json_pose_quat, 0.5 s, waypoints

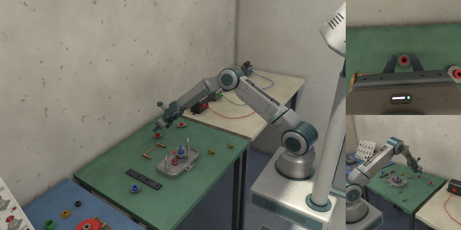R 820 34 63, 66 3 -75, 4 -100 0, 41. Base. Camera -165 1069 970, 55 -66 -50, -79 -60 -7
{"arm": {"position": [0.820, 0.034, 0.063], "rotation": [0.008, -0.935, -0.021, -0.353], "gripper": 0.041}, "base": [0.000, 0.000, 0.000]}

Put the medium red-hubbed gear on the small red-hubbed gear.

{"arm": {"position": [0.825, 0.033, 0.028], "rotation": [0.009, -0.936, -0.018, -0.352]}}
